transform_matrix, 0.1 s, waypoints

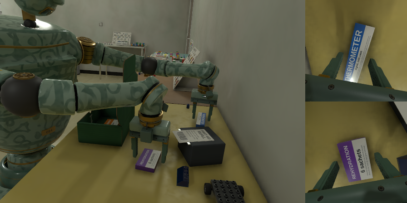R 598 41 803, -3 8 -100, 97 26 0, 80. L 640 434 803, 0 0 -100, -97 -25 0, 57. Base. Camera 869 -440 1176, -46 82 -33, 86 50 5
right matrix: -0.260 0.965 -0.026 0.598 0.962 0.262 0.077 0.041 0.081 -0.005 -0.997 0.803; gripper: 0.080
left matrix: 0.246 -0.969 -0.004 0.640 -0.969 -0.246 -0.003 0.434 0.002 0.004 -1.000 0.803; gripper: 0.057
base: 0.000 0.000 0.000

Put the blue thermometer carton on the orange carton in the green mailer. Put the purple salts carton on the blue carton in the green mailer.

right matrix: -0.247 0.969 -0.023 0.598 0.965 0.248 0.081 0.041 0.084 -0.002 -0.996 0.795
left matrix: 0.253 -0.968 -0.006 0.639 -0.968 -0.253 0.000 0.434 -0.002 0.006 -1.000 0.795
base: 0.000 0.000 -0.001
